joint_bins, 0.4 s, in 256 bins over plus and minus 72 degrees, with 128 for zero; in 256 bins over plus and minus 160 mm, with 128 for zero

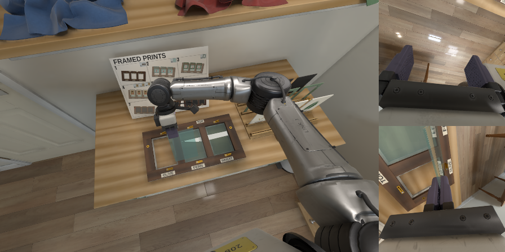R joints 74 20 -87 91 107 -97 -10, 428 -30 992, -55 2 -84, -83 12 55, 2. L joints 35 131 -11 139 134 -84 29, 220 380 1282, 0 0 -100, 0 -100 0, 94. Torso joints 476. Base. Head -20 66. Camera 216 -20 1522, 38 -14 -91, -34 -94 0

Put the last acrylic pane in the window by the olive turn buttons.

125 104 127 96 133 124 122 1 128 128 128 128 128 128 128 255 127 128 128 128 128 128
